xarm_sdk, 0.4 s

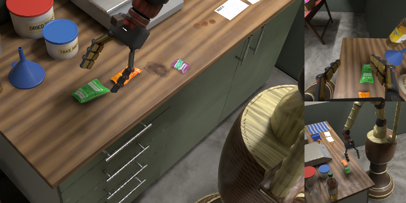R 518 273 153, 4 68 -73, 100 2 7, 102. Camera -90 768 1032, 40 -48 -78, -71 -70 6
arm.set_servo_cartesian([517.9, 273.1, 153.4, 174.8, -42.9, 94.7])
arm.set_gripper_position(657)

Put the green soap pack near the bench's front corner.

arm.set_servo_cartesian([589.0, 253.0, 107.2, 174.6, -26.5, 90.0])
arm.set_gripper_position(648)
